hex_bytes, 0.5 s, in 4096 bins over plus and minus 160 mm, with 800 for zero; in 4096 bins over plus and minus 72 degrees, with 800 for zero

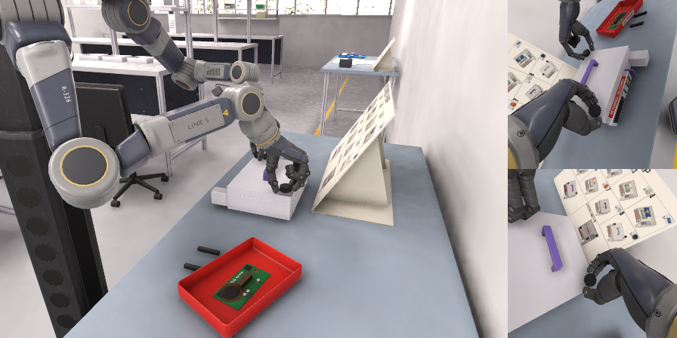R 76 362 702, 0 100 -1, 92 1 39, 30, tips 15 24 124, 24 69 125, 6 69 125, -10 41 62, -22 40 55. L 17 363 905, 0 100 0, -48 -1 88, 29, tips 15 -25 124, 24 -69 125, 6 -69 125, -10 -40 61, -21 -40 55. Base. Camera 447, 0 42 91, 100 -1 0

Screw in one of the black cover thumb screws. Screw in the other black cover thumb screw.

7F97F88088087FF224AE98008008008008008008008008008017FF8128017F48307FD7F07F880280B221B108008008008008008008027FD80E80180181A7FB80882B800800800
